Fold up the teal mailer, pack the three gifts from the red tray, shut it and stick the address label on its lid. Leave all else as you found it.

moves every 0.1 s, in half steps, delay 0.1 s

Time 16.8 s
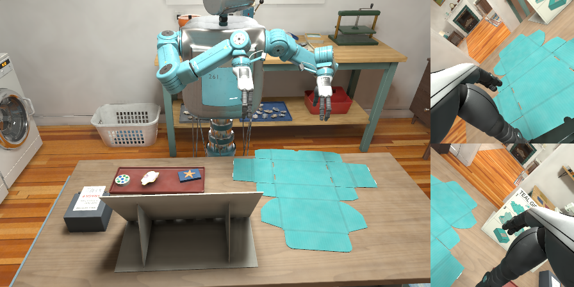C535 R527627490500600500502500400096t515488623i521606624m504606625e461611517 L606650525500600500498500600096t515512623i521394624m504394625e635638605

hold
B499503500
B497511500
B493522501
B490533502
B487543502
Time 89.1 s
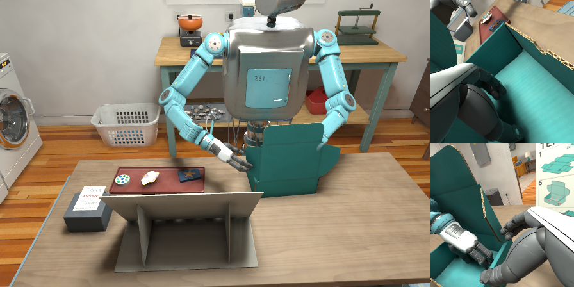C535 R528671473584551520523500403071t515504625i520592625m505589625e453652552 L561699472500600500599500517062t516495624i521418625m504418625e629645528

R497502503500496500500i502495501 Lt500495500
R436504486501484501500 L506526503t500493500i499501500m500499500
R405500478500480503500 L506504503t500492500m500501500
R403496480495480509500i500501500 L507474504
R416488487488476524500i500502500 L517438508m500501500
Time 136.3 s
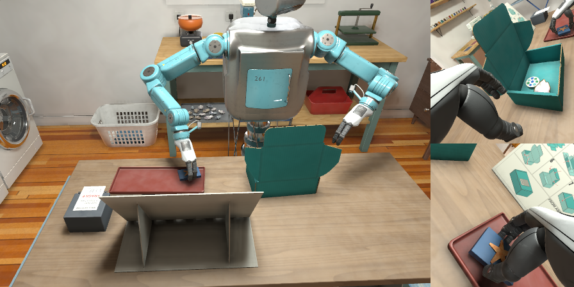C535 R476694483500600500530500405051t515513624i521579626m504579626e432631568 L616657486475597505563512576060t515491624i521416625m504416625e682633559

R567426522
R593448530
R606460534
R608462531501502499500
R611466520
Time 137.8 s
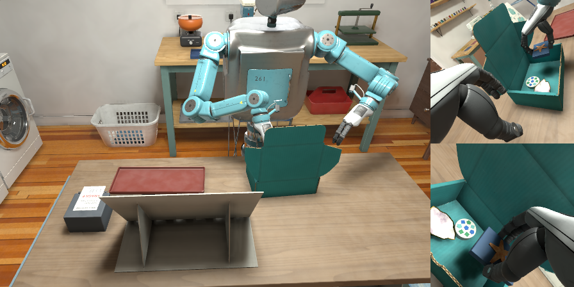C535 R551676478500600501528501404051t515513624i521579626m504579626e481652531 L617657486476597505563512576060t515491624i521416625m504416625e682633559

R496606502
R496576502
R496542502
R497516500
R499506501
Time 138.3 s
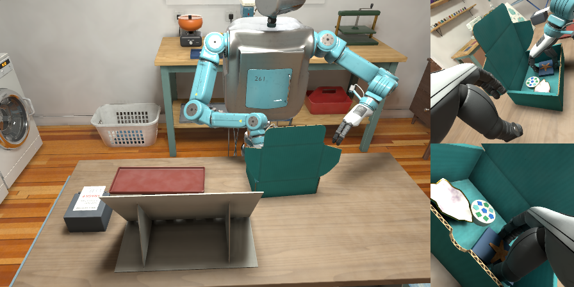C535 R551697477500600500528500404051t515513624i521579626m504579626e481659538 L616657486475597505563512576060t515491624i521416625m504416625e682633559

hold
hold
Rt500513499i500492499m500495499 L501480473490498534500t500503500i500497500m500497500
Rt500504500i500497500m500498500 L503460445481496570500t500505500i500495500m500495500
Rt500499500i500501500m500501500 L507452432477494583500
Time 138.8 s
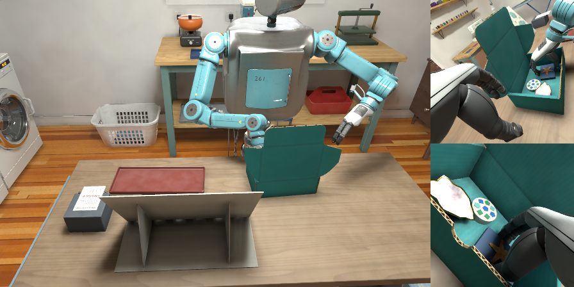C535 R550698478500600500528500404051t515513624i521579626m504579626e481659539 L616655484467594503562520576061t515491625i521415625m504415625e682634561

R500502500t500499500i500502500m500502500 L505454431475494584500
R499508499t500499500i500502500m500502500 L504458429474494586500
R499516499t500498500i500502500m500502500 L495462432475494581500
R500522500t500495500i500506500m500508500 L461478454482496551500
R499530501t500493500i500509500m500511500e500502503 L423496477488500519500
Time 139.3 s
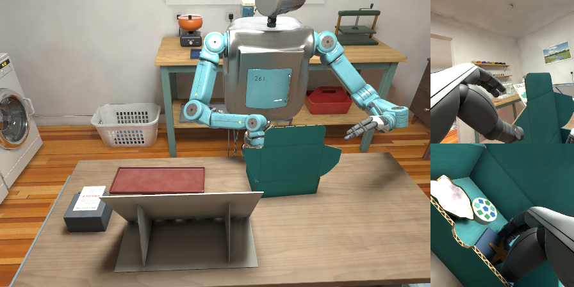C535 R551699477501600500528499404055t515510625i521580626m504580625e481659539 L614641466412544484522570568070t515495625i521411625m504411625e665653557

Ri500510500m500512500 L406502485489500503500
Rt501494500i500508499 L405502487489502500500
R494530506m501506500 L405502487490502502500
Rt502494500 L413504487486502500500
Ri500498500 L446508484460508498500
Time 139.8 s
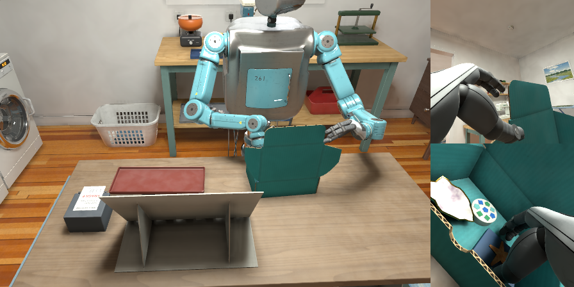C535 R551699477501600500528500404068t514506624i521591625m504589624e481658538 L591640461408534481517579559070t515495625i521411625m504411625e649660551

R496530507i500496501m500504501 L481508482432512496500
Rt501493500 L497506494426506496500
Rm500503502 L499504510435498493500e478498488
R496530510500500503500t502494500 L499506518439494489500i501500500
Rt501500500m500500501 L502510518440494485500
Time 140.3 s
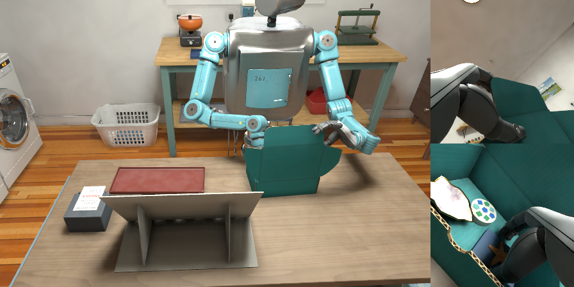C535 R551699476501600500528500404069t515506624i521589626m504590625e481658538 L584641460408524470522597512071t519496625i520410625m504411625e635660544

Rt501505500i500497500m500498500 L502514518443492479500t492500499
Rt501508500i500495500m500497500 L503518517447492474500t489501499
Rm500496500 L505520515451492473500t487503499i502501500
Rt501506500i500496500 L507524513457490476500t487504499i502502500
Rt501504500i500497500 L507528510468492478500t487506499
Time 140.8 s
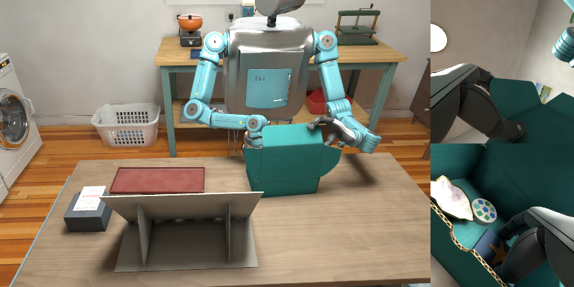C535 R551699477500600499528499404067t515507624i521587626m504590625e481659538 L584644465414521454539586468066t520491624i520410625m504411625e636661545

Rt501503500i500498500 L507530507478494479500t489507499
Rt501502500i500499500m500498500 L506534506490492482500t490509499
Rt501501501 L504540504503488489500t492510499
L503548506524480504500t494511499i502502501e506528549
L500552508546474516500t497511499i502503501
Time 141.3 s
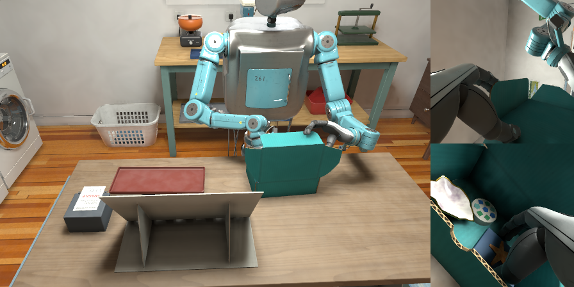C535 R551699477501600499528499404066t515507624i521587625m504589625e481659538 L586651468421525444553574459067t510492624i521409625m504411625e638664551

Rt501500500 L497546511561478517500t501505500
Ri500501500 L497536511571486512500t506497501i501506501
L499530507575492511500t507495501i500505500
L499530501577496509500m500505501
L500528494574498507500i499500500m500508501
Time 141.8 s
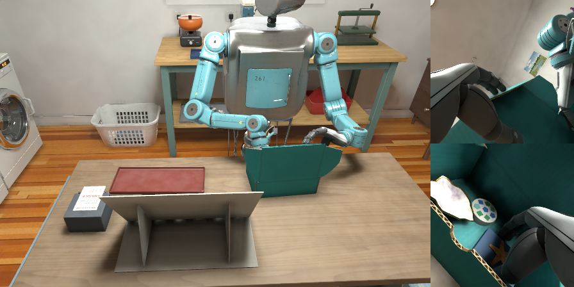C535 R551699477501600500528499404066t514507624i521587625m504589625e481659538 L586661471425545451546588512075t512498624i523412626m504404625e641670564

L501522493567500505500t501499500i499498500m500510501
L503514494541500503500t501499500i499497500m500509500
L504506496511498500500m499507499
L511494497470500497500
L520486499440500493500
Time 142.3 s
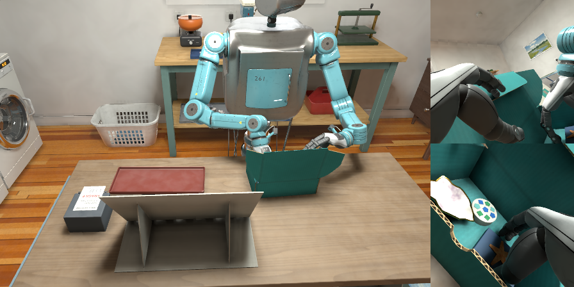C535 R551699477501600499528499404066t514507624i521587625m504589625e481659538 L586665472423559474542577549069t515496624i521411626m505413625e648666562

L530476509439498500500
L536468520459496511500m499499500
L536466534505494524500e514510546
Rm500499501 L535468542546494533500m499498501e542500557
L549482536570494528500
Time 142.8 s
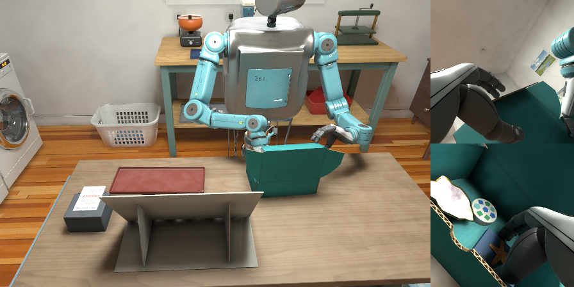C535 R551699477501600499528499404066t515507624i521587625m504589625e481659538 L593657476422542454536591522069t515496624i521411626m504413625e644670569

L566500524577496518500m500498500
L581514513578496508500
L586524502579496501500m501499500
L577534480581498499500
L564544456581498502500
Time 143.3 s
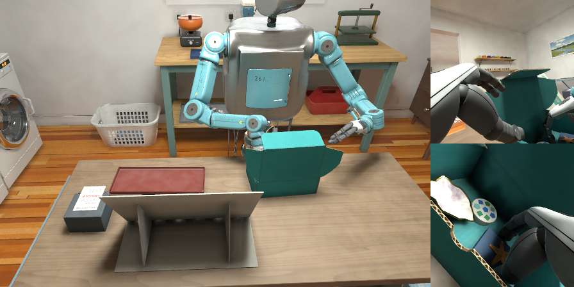C535 R551699477501600499528499404066t514507624i521587625m504589625e481659538 L611658483417553482522559578070t515496624i521411626m504411625e669658578

L543554431576498504500
L527558413571500507500
L512540432548500504500
L503516470521500501500
hold
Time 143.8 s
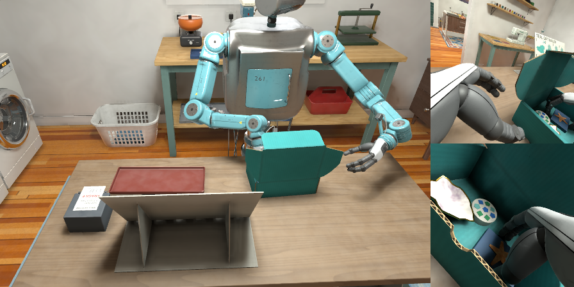C535 R551699477501600499528499404066t515506624i521587625m504588625e481659538 L622670468415550517521502598070t515496624i521411626m504411626e669647555

L501502499
hold
L500502497
L480502495
L455502493
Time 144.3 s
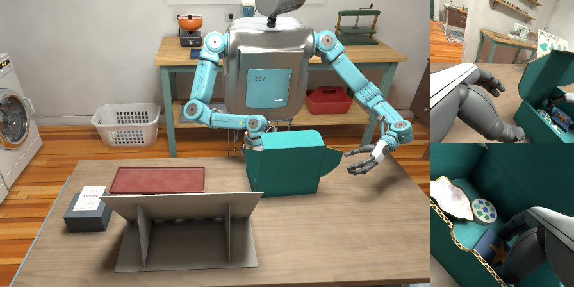C535 R551699477500600499528499404066t514506624i521587625m504588625e481659538 L622671468415550518521500598070t515496624i521411626m504411626e669647554

L439502492
L436502492e490504493
L452502510500496500500e506504514
L475502537500490500500e525506546
L480502553500484500500
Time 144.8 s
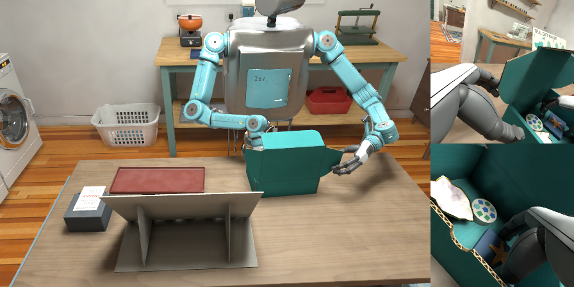C535 R551699477501600499528499404066t515506624i521587625m504588625e481659538 L608671469415550516519500598070t515496624i521410626m504411626e667649553

L472500553500482500500i500501500
L460502545500484500500
L450502535501484501500i500503500
L441502524501486501500i501504500
L438500513500490500500i501504500
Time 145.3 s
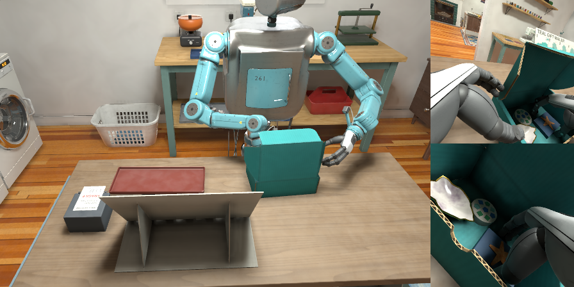C535 R551699477500600499528499404066t514506624i521587625m504588625e481658538 L599671480414550502502500600071t515496624i520408625m504411626e675649567

L484494502500500500500i502505500
L552488492500514500500
R496516507 L590462484500518500500
R494496506 L587436484500516500500i500500501
R496490504 L555444489500510500500i500498500
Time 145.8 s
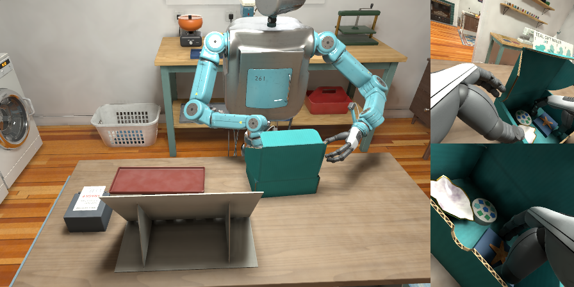C535 R551699477500600500528500404067t515507624i521588625m504590625e481658538 L607665480414550506507500600069t515496624i522413625m504411626e678644567

Rt500499500 L523472497i499498500
L504496498501502501500
R500500500
L500502500
R500498500t500502500i500499500m500499500 L500500500t500498500i500502500m500501500
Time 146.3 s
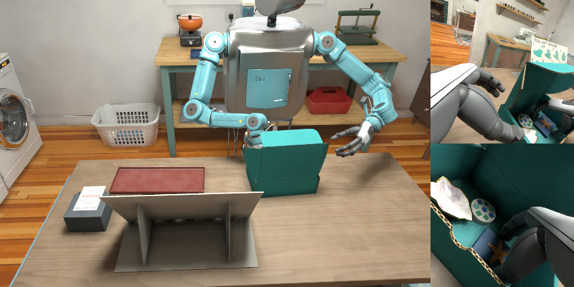C535 R550697477500600500528500404066t515506624i521588625m504588626e481658538 L611659479414550510511500599070t515496624i521411625m504411626e680641566

R499474499517502502500t500504500i500498500 L498486484486514489500
R497438500540502505500t500502500i500499500 L496464460468532475500t500492500i500505500m500502499
R489410514547498503500i500498500m500498500 L494450445458542466500t500497500i500502500m500503500
R478400537538496500500i500499500 L493446444455544463500t500495500i500504500m500502500
R450408544528490488500 L483446448454544464500t500501500i501500500m500502500
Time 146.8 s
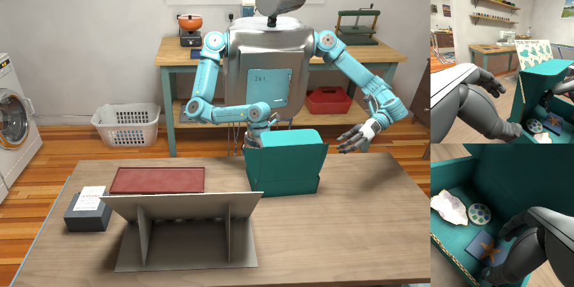C535 R549683481498597525528525407062t515509624i521586625m504586626e484652530 L611652470428568515536518592062t515491624i521415625m504413625e675640555

R419424536523482470500 L469450451454544464500i500499500
R396440525522476457500 L445486465467534474500
R386448518520472450500 L423528485483518486500i500499500
R384452514518470446500 L439538497494506494500
R386452507514470444500 L473520499
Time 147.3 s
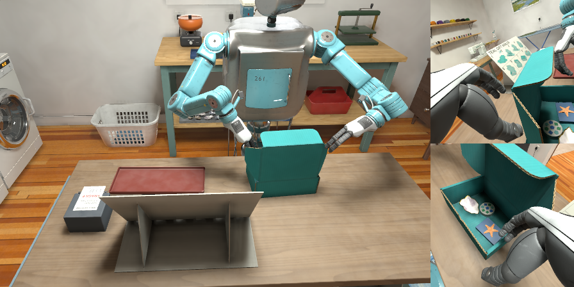C535 R526665489521587545554528421062t515509624i521586625m504585626e465649536 L599649462449585511565530569062t515491624i521415625m504415625e663635537

R407446478497472451500
R439442439475476460500
R471442412460482470500
R492444401451486476500
R513454399453490483500
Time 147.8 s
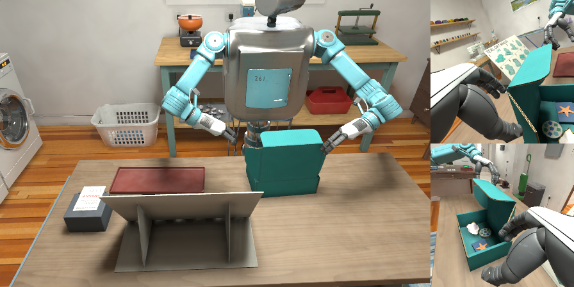C535 R509649476543582538576490435062t515509624i521586625m504585626e459644537 L598651461449586510565530569062t515491624i521415625m504415625e661636537

R536466399462494488500
R563482414477498495500
R589498435
R595524466497500500500
R585548498499498501500
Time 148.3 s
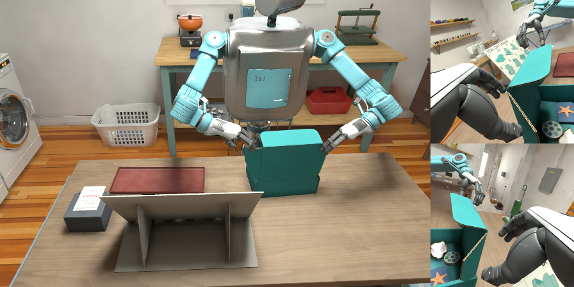C535 R525644454549585521577470444062t515509624i521586625m504585626e473635522 L598651461449586510565530569062t515491624i521415625m504415625e661636537

R555544511
R524520506 L499500501
hold
R500502500
hold
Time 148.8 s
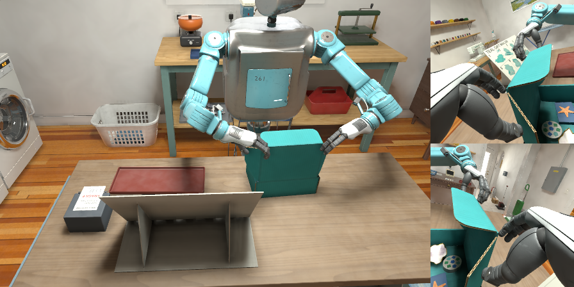C535 R534651455548585521578470445062t515509624i521586625m504585626e479639522 L597651462449586510565530569062t515491624i521415625m504415625e661636537

hold
R503500508501510499500 L494502506503490503500
R509502517504520496500 L486502512503482506500
R519500518504520496500 L476502513503478506500
R529500513501516496500 L468500508503480506500
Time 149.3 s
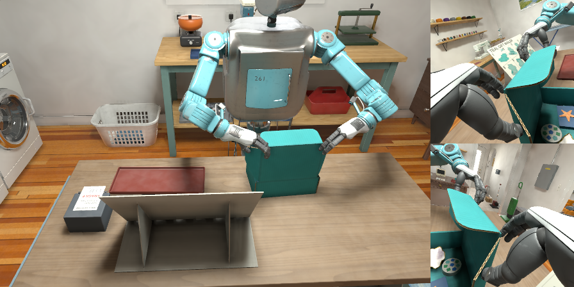C535 R535651457551584518572470437062t515508624i521586625m504585626e477643525 L595651463446584507558531575062t515492624i521415625m504415625e663638539

R537502510498504496500 L463500504500492503500
R536504512496494496500 L463502504494504503500
R526506519491488492500t501501501 L469506515489512506500
R515514531485484486500 L477514527485516510500
R504528545481478479500 L487528543476522516500t501498500
